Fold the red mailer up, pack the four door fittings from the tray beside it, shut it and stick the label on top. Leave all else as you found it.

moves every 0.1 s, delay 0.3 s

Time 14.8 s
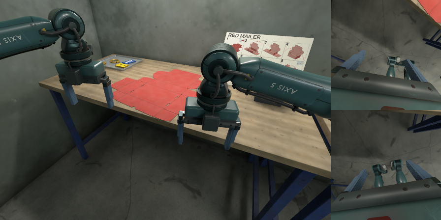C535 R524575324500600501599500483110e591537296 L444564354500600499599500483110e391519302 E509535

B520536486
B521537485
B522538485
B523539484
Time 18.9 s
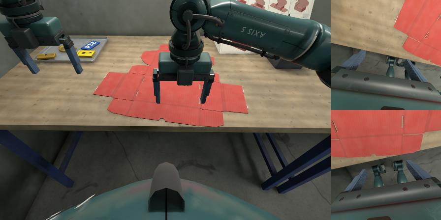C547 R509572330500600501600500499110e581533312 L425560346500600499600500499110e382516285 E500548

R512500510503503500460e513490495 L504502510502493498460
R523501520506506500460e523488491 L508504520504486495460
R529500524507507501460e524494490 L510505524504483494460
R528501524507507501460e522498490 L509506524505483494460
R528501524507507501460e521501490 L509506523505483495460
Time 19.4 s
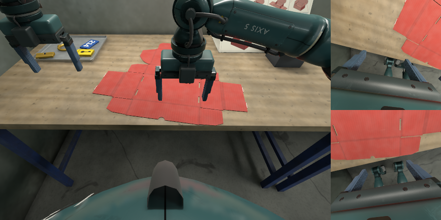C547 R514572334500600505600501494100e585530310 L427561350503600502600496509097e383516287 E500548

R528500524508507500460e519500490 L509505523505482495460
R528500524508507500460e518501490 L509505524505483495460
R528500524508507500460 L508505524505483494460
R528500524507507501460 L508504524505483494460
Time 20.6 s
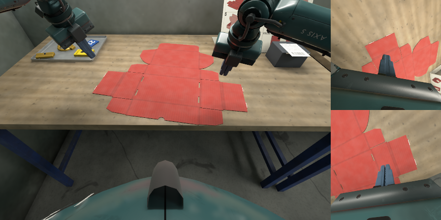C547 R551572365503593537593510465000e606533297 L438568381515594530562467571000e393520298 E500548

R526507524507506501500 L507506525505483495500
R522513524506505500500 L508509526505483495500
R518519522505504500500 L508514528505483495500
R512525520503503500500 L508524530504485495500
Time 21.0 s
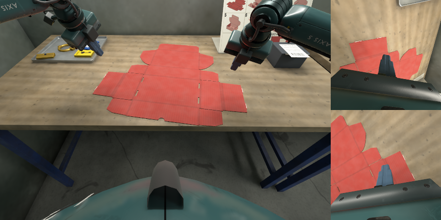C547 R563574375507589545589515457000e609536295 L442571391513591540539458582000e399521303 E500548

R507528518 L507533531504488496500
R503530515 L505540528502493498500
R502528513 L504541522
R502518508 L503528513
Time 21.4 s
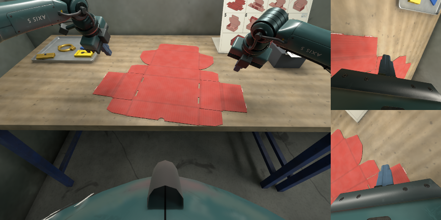C547 R569584384509587549587517454000e607540296 L445581404510587548517451585000e408527309 E500548

R500508503 L501512505
R500501501 L500501501
R500500500
hold
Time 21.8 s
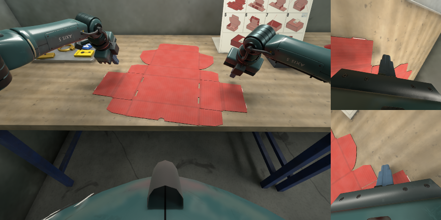C547 R569592388509587549587517454000e605543298 L447593410509587549515450586000e416535313 E500548

hold
R500503499 L499505499
R500507499 L499510499
R500509498 L499513498
R500509498 L499513498501500500500
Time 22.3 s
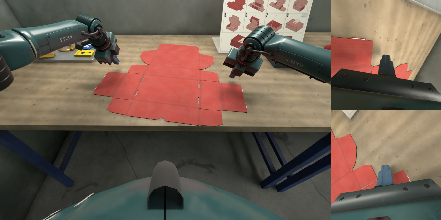C547 R569593388509587549587517454000e605544298 L446593410509587549515450585000e416535313 E500548

R499509498 L499513498
R499508498 L499512498
L499507499
R500503499
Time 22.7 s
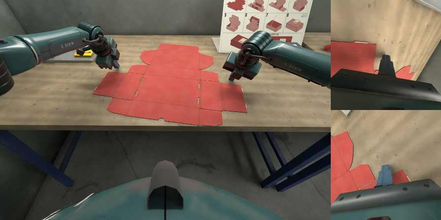C547 R569597387509587549587517454000e606545297 L446599409509586550515449585000e415537312 E500548

hold
hold
R499502492 L498503492
R497502484 L497502483
R497502477499499501500 L495502470499498500500
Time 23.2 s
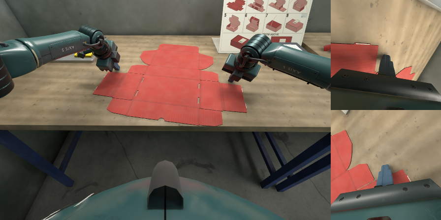C547 R569597387509586550587517454000e606546297 L446600409509586550515449585000e415538312 E500548

R498502475499497501500 L494503460499497500500e466483482
R498502474499496500500 L495504455499496500500e467483480
R497503474499496500500e514498486 L495504454498495500500
R497503473499496500500 L495505454498496500500
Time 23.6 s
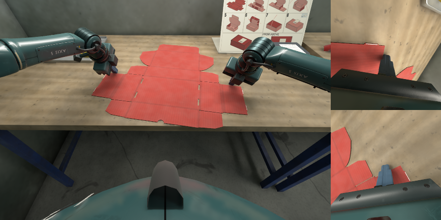C547 R568597379507586550588518456000e611545293 L444599398508586551514448585000e403533307 E500548

R497503473499495500500 L495505454499496500500
R497504473499496500500 L495506454498495500500
R497504473499496500500 L495507454498495500500
R496504472498496500500 L495508453497496500500
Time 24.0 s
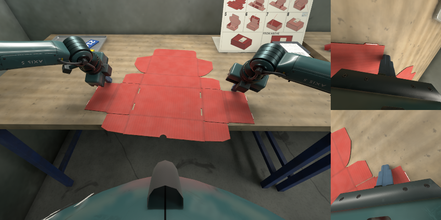C547 R567596368504586551591518462000e616544287 L442598380505585552508448585000e391528298 E500548

R496504474498496500500 L496508455497496501500
R497504483 L497508469
R499504492 L498508485
L499508494
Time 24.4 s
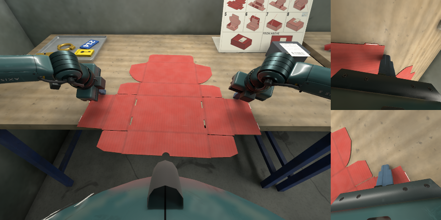C547 R565596358502586551593517468000e621544280 L440598363502585553503447585000e382528289 E500548

hold
hold
R500500498e500495500 L499503495e501495501
R500492498e500487500 L499496495e501487501
R500481499e500480499 L499485498e501481501
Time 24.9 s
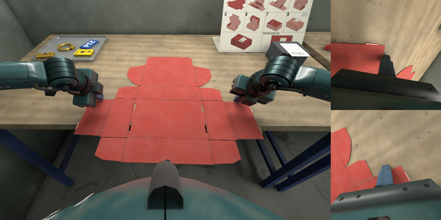C547 R565596356501586551593518468000e621544280 L440598360502585553503447585000e381528288 E500548

R500473501e500476499 L500475501e500477500
R500472500e500475500 L500472500e500475500
R500475500e500476500 L500475500e500475500
R500476500e500477499 L500476500e500476500
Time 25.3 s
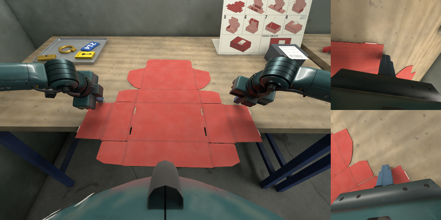C547 R565597356501587550593517468000e621542279 L440600359501586551502449586000e382527288 E500548

R500479501e500478500 L500479501e500478500
R500486501e500480500 L500485500e501481501
R500494500 L500494500
hold
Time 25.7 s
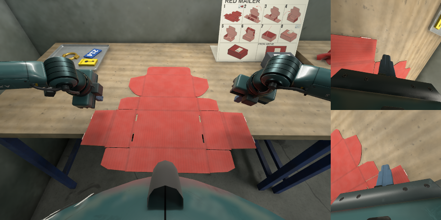C547 R565596356501587550593517468000e621542280 L440599359501586550502450586000e381526288 E500548

hold
hold
hold
hold
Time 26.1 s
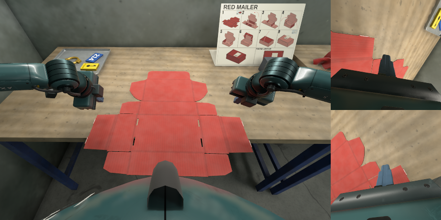C547 R565598356501587550593517468000e621543280 L440601359501587550502450586000e382528288 E500548

Le496510497
Le495520496
Le495523496
Re500500500 Le496524495
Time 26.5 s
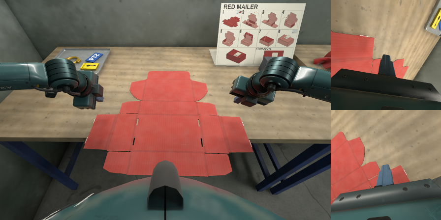C547 R565597356501587550593517468000e621543280 L440600359501586550503450586000e381530288 E500548

Le497524495
L499500500e498523495
Le499523495
Le501523496
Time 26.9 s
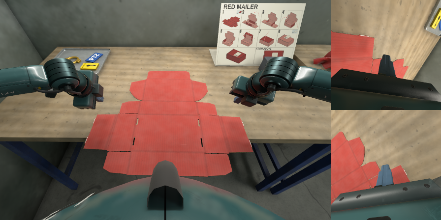C547 R565597356501587550593517468000e621543280 L440600359501586550503450586000e380540286 E500548

Le502523496
Le503523496
Le504524496
Le505524496
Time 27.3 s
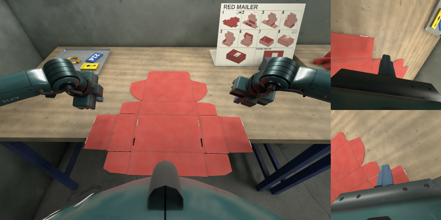C547 R565598356501587550593517468000e621543280 L440601359502587550502450586000e380550284 E500548

L500500500e506524496
Le508525496
Le507521497
hold
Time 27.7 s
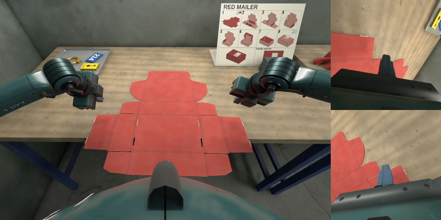C547 R565598356501587550593517468000e621543280 L440601359502586550502450586000e382560282 E500548

hold
hold
hold
R499501500500500501500
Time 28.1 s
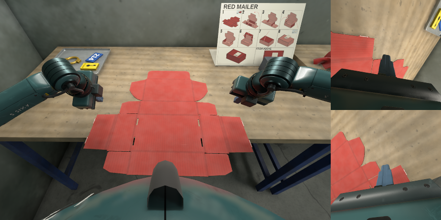C547 R565597356501587550593517468000e621543280 L440600359502586550502450586000e383565282 E500548

R494502498499500504500
R486504495498501508500
R476505492496502513500
R465507487494504518500
R456506483492506524500
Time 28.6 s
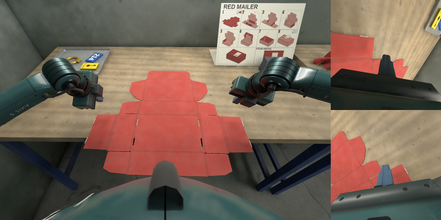C547 R562598355496587549592522467000e621544279 L440600359502586550502450586000e383565282 E500548

R448503479489508529500e498505502
R442498475485510533500
R438492471481512537500
R436485469476514540500e496514501
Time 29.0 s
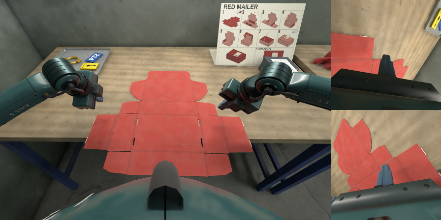C547 R544600348470587540577547456000e620547281 L440600359502586550502450586000e383565282 E500548

R436475470471517542500e495514502
R439465472466519544500e495515501
R446457477460520545500e495517500
R455451484455521545500e495518499
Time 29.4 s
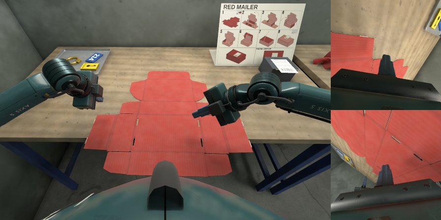C547 R517594336431568524531558425000e618553282 L440601359502586550502450586000e383565282 E500548

R465449493450522545500e494520498
R476451502446522544500
R487457511443521543500
R498466519441520542500
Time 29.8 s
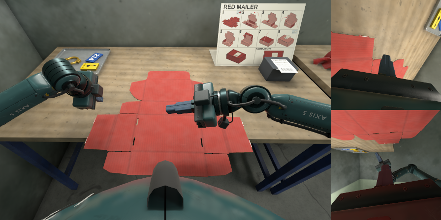C547 R497575329405524520479502402000e616560282 L440601359502586550502450586000e383565282 E500548

R506479524440520541500
R512494527440519539500
R515509526441518536500
R518521522442518534500
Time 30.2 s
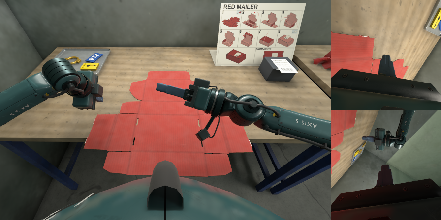C547 R496560336411491545483416448000e613568280 L440600359502586550502450586000e383565282 E500548

R517531515444518531500e494516492
R516539508448517528500e494514492
R514543501452517524500
R511544493455516521500
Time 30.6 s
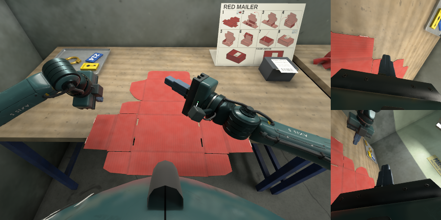C547 R503568345431501572529409529000e610577276 L440600359502586550502450586000e383565282 E500548

R509541488459514517500
R507538484464513514500
R505533482469511511500
R503527482475509508500
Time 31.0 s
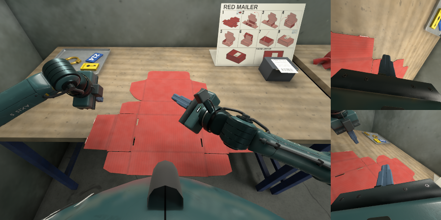C547 R508586343444531577564458564000e607583272 L440601359502586550502450586000e383565282 E500548

R502520485480507506500
R502514489486506504500
R501509493492503502500
hold
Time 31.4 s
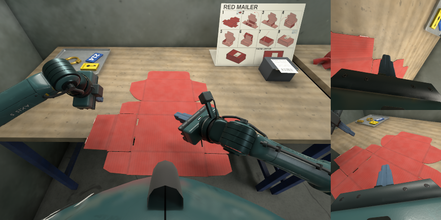C547 R509598336448552568577494563000e606586270 L440601359502586550502450586000e383565282 E500548

R500501500499500500500
hold
hold
R496506500500500500540 L501499505498501492500
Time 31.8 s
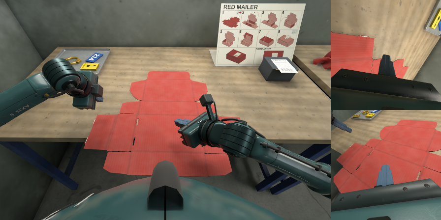C547 R510601334449556565579500561000e605587269 L440601359502586550502450586000e383565282 E500548

R491512500501500500540 L503499511496502485500
R488514500501501500540 L504499513495502482500
R490514500500501500540 L505498512494503481500
R491513500500500500540e493505502 L505497512494503481500
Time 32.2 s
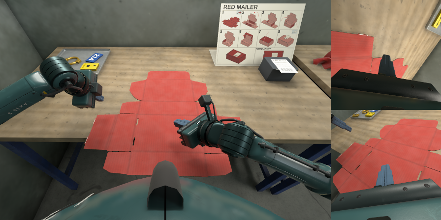C547 R508603334449556566579500561008e603589269 L440600361511587548498452588000e383565281 E500548

R492511500500500500540e494504502 L505497513495503482500
R492509500500500500540 L505497513495503482500
R492510500500500500540 L504496512495503482500
R493510501500500500540 L504496512495503481500
